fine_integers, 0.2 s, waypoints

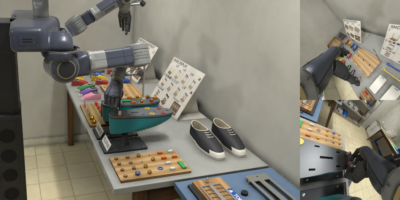R 344 10 155, -3 -5 -100, -46 -89 6, 11, tips 18 28 107, 18 65 108, 6 43 74, -10 40 65, -21 39 60. L 540 559 429, -1 0 -100, -34 -94 0, 96, tips 15 12 123, 21 -106 124, 4 -106 125, -13 -107 122, -28 -104 102. Base. Camera -42 -1451 753, 33 88 -33, 94 -33 6
34448,1011,15464,30024,-7255,-254,1078,1798,2846,10675,1799,6499,10798,649,4350,7408,-1011,4037,6545,-2124,3908,5971,53953,55880,42881,30895,-5492,-79,9600,1506,1198,12309,2108,-10567,12423,400,-10621,12529,-1252,-10688,12155,-2814,-10439,10221,0,0,0

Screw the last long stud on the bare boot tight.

34379,1001,15464,29948,-7512,-200,665,1798,3346,10675,1799,6099,10798,650,4354,7424,-1015,4043,6578,-2150,3923,5922,53904,55870,42865,30881,-5510,-67,9600,1506,1198,12309,2108,-10567,12423,400,-10621,12529,-1252,-10688,12155,-2814,-10439,10221,49,19,-6
